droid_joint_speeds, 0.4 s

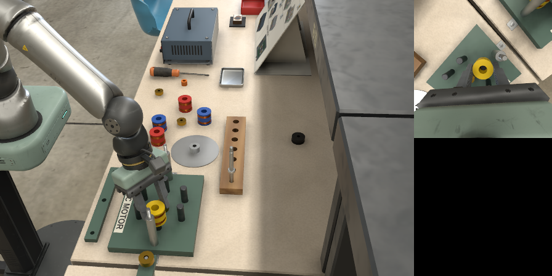R joints 52 34 25 98 -25 38 25, 528 -331 82, 20 -16 -97, -64 -77 0, 41. Torso joints 524. Camera 726 -932 782, -10 76 -64, 99 10 -4

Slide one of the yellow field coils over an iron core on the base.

[-0.02, 0.03, -0.03, 0.02, -0.02, -0.05, 0.02, 0.99, 0.000]
